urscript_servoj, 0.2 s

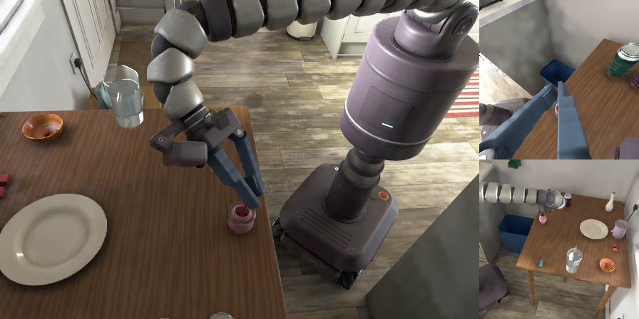R joints 27 31 3 1 44 37 62, 667 -78 132, -2 78 -63, 100 2 1, 6. Torso joints 185. Camera 1015 120 702, -55 -38 -75, -63 78 6
servoj([0.4666, 0.5327, 0.0442, 0.0232, 0.7684, 0.6398, 1.0824])
rq_move(241)
set_torso([0.185])

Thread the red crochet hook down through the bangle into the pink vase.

servoj([0.4657, 0.5350, 0.0454, 0.0192, 0.7711, 0.6427, 1.0885])
rq_move(153)
